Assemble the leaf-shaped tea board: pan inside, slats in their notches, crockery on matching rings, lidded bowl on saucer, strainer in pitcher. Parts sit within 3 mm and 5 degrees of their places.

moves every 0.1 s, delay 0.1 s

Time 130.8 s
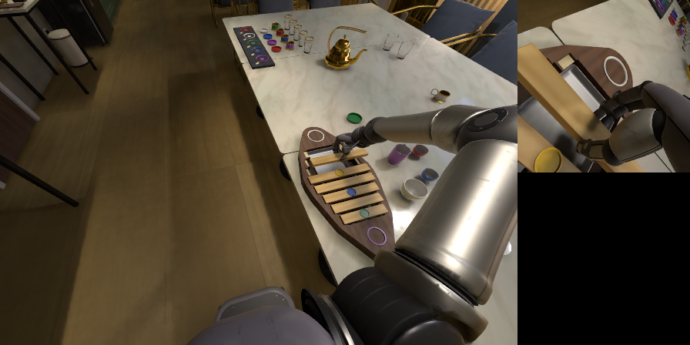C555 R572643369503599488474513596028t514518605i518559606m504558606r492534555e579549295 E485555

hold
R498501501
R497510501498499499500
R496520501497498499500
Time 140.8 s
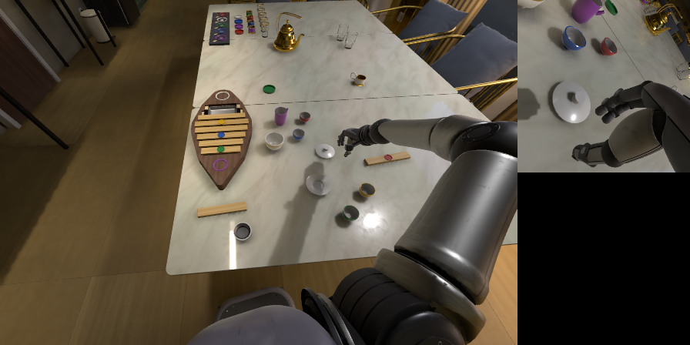C555 R579644378500600501482499598041t514511606i518565606m504565606r492534555e578555295 E485555

B488437504
B488440504
B489444504
B490449503
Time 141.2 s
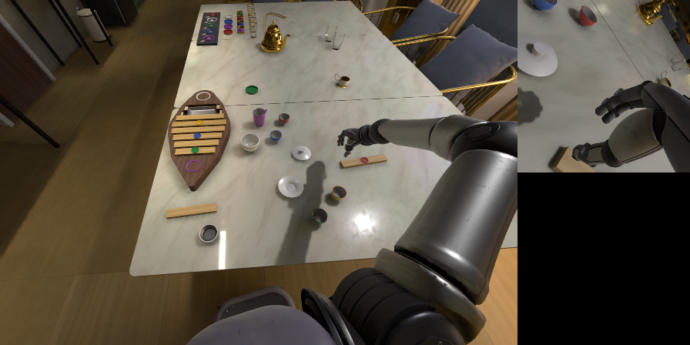C555 R578644378500600501482499598041t514511606i518565606m504565606r492534555e578555295 E485555

B491454503
B492460503
B493466502
B495473501
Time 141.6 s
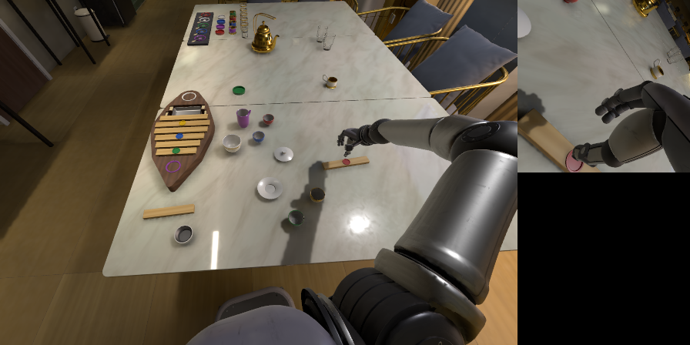C555 R578644378500600501482499598041t514511606i518565606m504565606r492534555e579555296 E485555

B496480501
B498488501
B499495501
hold
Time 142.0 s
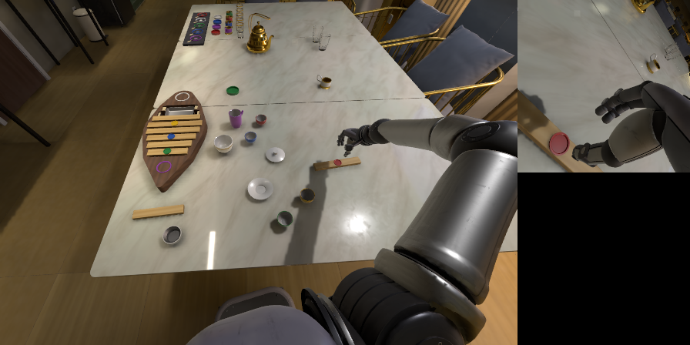C555 R578644378500600501482499598041t514511606i518565606m504565606r492534555e580555296 E485555

hold
hold
hold
hold
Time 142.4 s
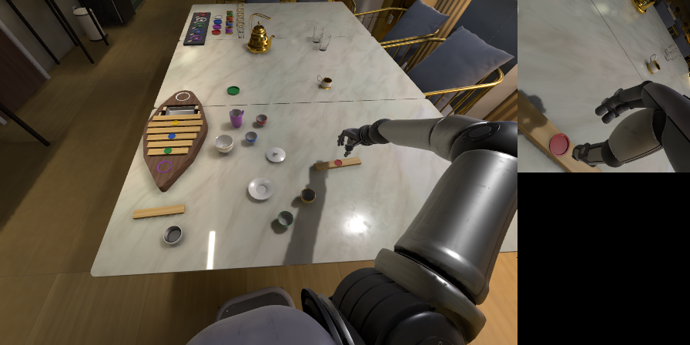C555 R579644378500600501482499598041t514511606i518565606m504565606r492534555e582555296 E485555

hold
hold
R500507499t498498499i502505500m502505500
R502516499
R503527498
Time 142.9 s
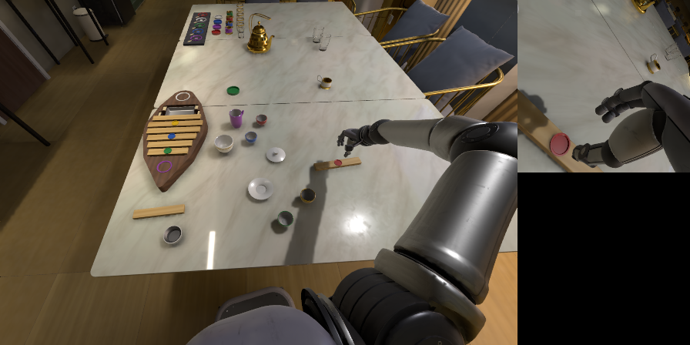C555 R579645378500600501482500598043t513511605i518567606m505567606r492534555e582556296 E485555

R503534498
R502533498
R500527498
R500517499500500500500
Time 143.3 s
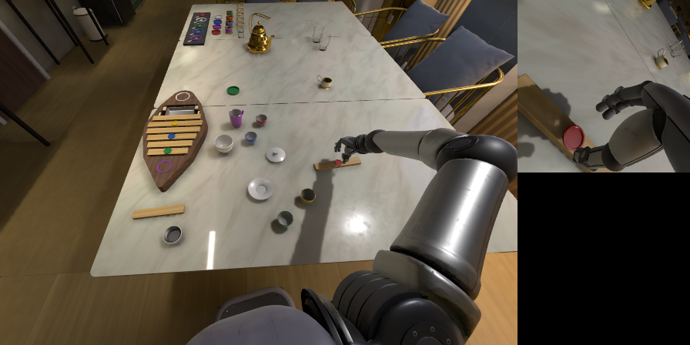C555 R580655377500600500482500598047t512509605i520570606m506569606r492534555e582563297 E485555

hold
hold
hold
hold
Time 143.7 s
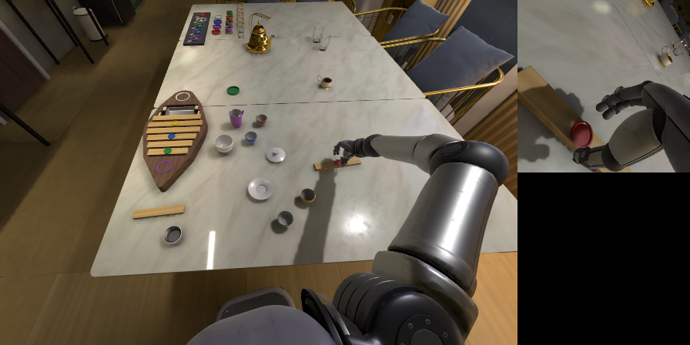C555 R580659377500600500482500598047t512509605i520570606m506569606r492534555e582567298 E485555

R499506499
R499512499
R499517500
R499517500
R499512499
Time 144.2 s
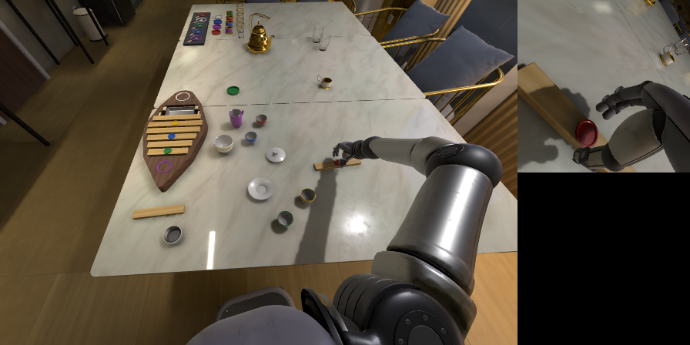C555 R580662378500600500482500598047t512509605i520570606m506569606r492534555e582570298 E485555

R499506499
hold
hold
hold
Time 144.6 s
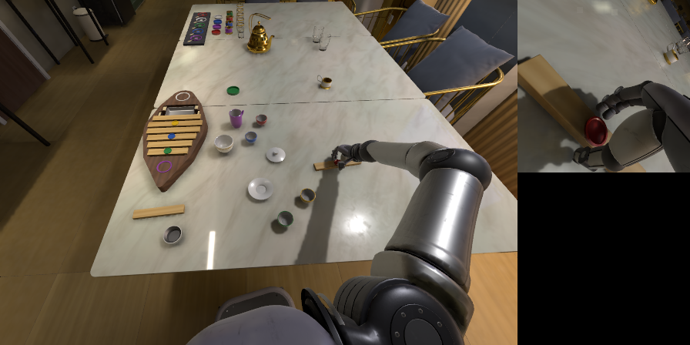C555 R580665378500600500482500598047t512509605i520570606m506569606r492534555e582573299 E485555

Rt501506500i498495500m498494500
Rt502511500i498494500m497495500
Rm498495500
Ri500495500m499495500
Rt500505499i500495500m500495500
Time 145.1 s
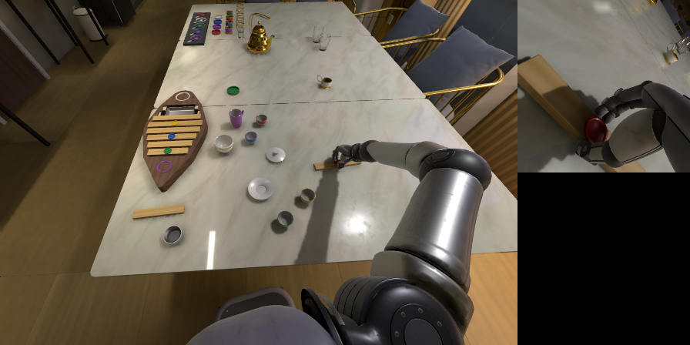C555 R580665378500600500482500598035t514517605i518565606m503565606r492534555e582573299 E485555

Rt500502500i500495500m500495500
Rt500502499i500494499m500495499
Rt500504499i500494499m500495499
hold
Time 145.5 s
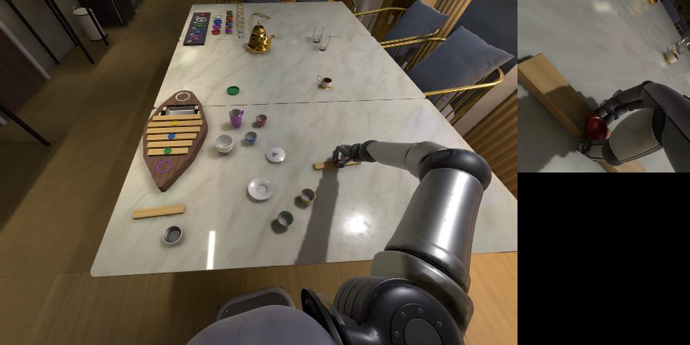C555 R580665378500600500482500598029t514519605i518561606m503561606r492534555e582573299 E485555

Rt500507499
Rt500509499
Rt500511499
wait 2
R499492499
R499483499
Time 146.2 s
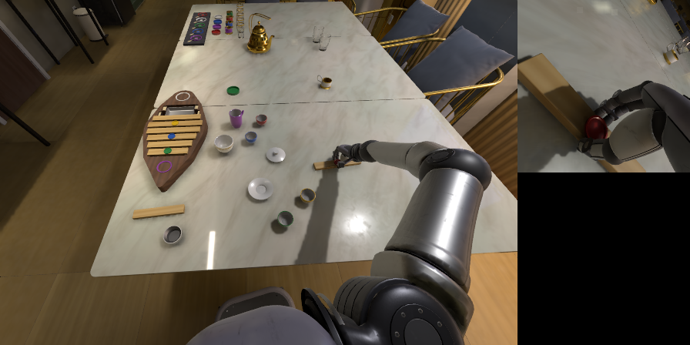C555 R580665378500600500482500598028t514519605i518560606m503560606r492534555e582573299 E485555

R498469499
R495458496498499500500
R487452489495496499500
R479453481491494498500
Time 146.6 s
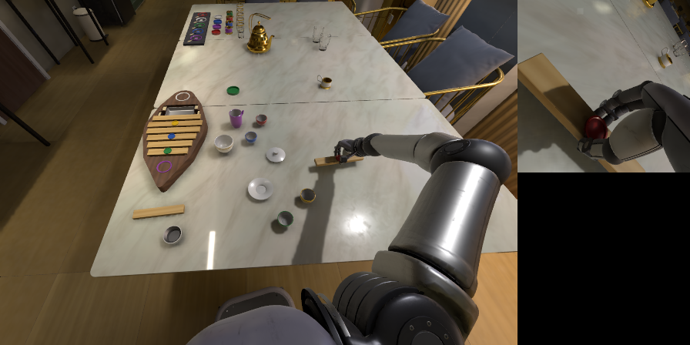C555 R579656377500600499482501598028t514519605i518560606m503560606r492534555e582566298 E485555

R477462478489493497500
R481472480490494497500
R488483486
hold
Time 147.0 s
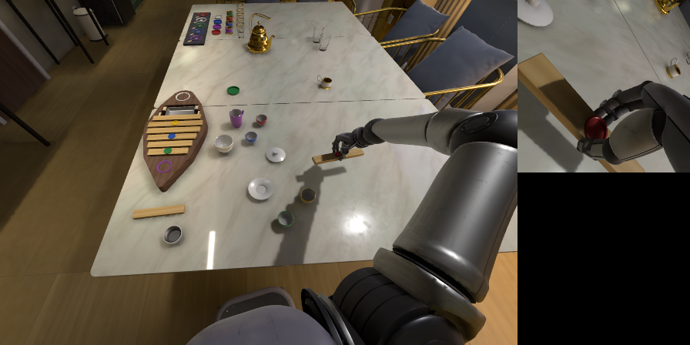C555 R572644371503599489475511596028t514519605i518560606m503560606r492534555e579551297 E485555

hold
hold
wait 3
R498499500
hold
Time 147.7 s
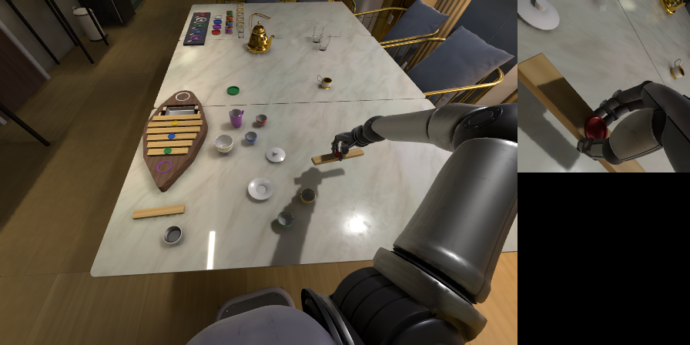C555 R571643370503599487474513596028t514519605i518560606m503560606r492534555e578549296 E485555

hold
hold
hold
B500502500
B501506499
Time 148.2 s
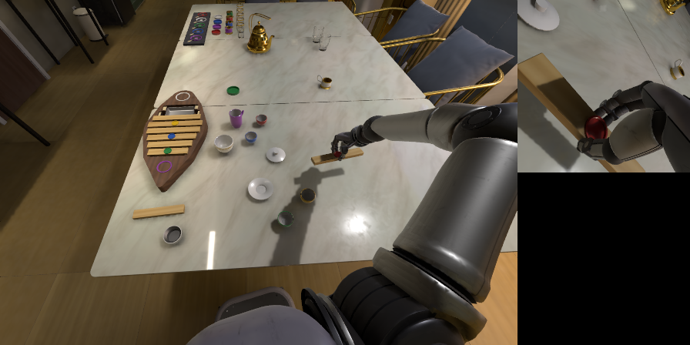C555 R571643370503599488474513596028t514519605i518560606m503560606r492534555e577549297 E485555

B502512499
B504519498
B505525497
B506531497
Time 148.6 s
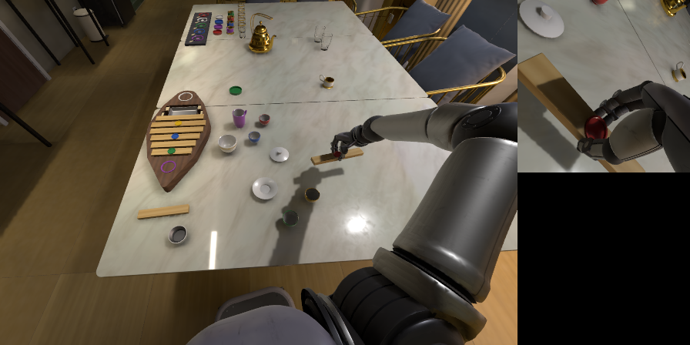C555 R571643370503599488474513596028t514519605i518560606m503560606r492534555e578549297 E485555

B507537496
B508542495
B509547495
B509552495
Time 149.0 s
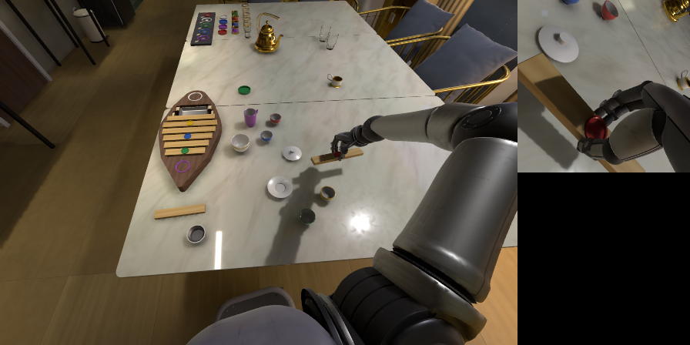C555 R571643370503599488474513596028t514519605i518560606m503560606r492534555e579549297 E485555

B510556494
B511560494
B512563493
B513566493
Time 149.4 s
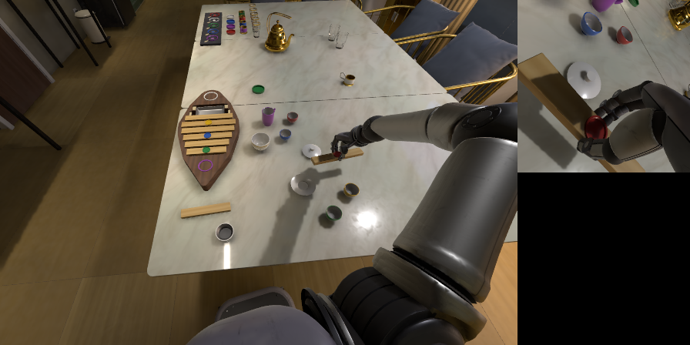C555 R571643370503599488474513596028t514519605i518560606m503560606r492534555e580549297 E485555

B513568493
B513570493
B514572492
B514572492
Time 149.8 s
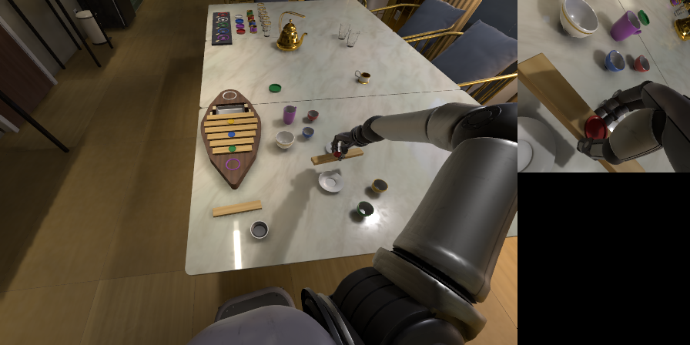C555 R571643370503599488474513596028t514519605i518560606m503560606r492534555e581549297 E485555

B514572492
B513571493
B513570493
B513568493
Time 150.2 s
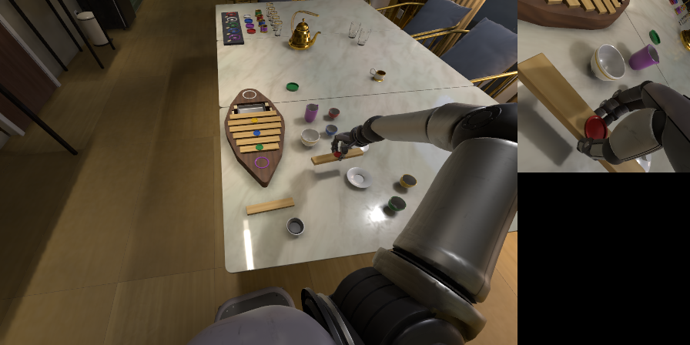C555 R571643370503599487474513596028t514519605i518560606m503560606r492534555e581549297 E485555

B513565493
B512563493
B511560494
B510556494
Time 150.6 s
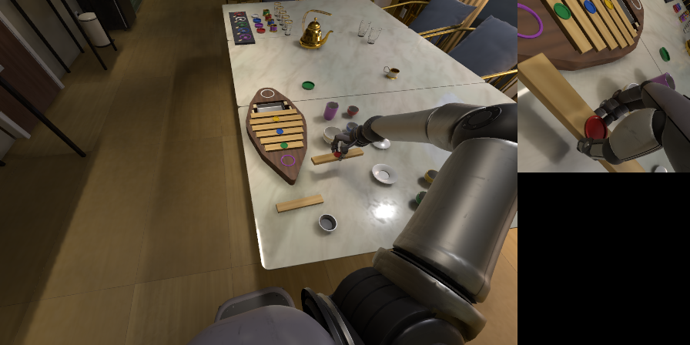C555 R571643370503599487474513596028t514519605i518560606m503560606r492534555e581549297 E485555

B510551494
B509546495
B508541496
B507536496
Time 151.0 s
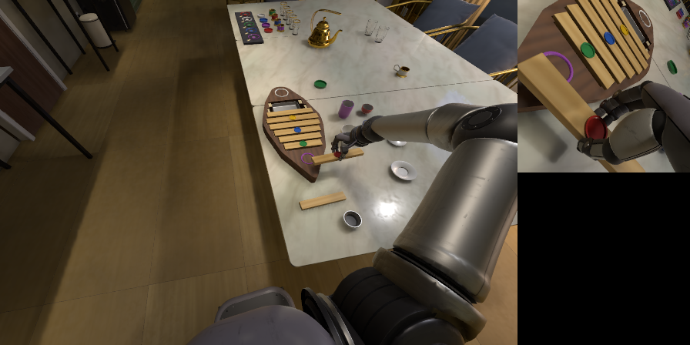C555 R572643370503599487474513596028t514519605i518560606m503560606r492534555e580549297 E485555

B506530497
B504524498
B503518498
B502512498
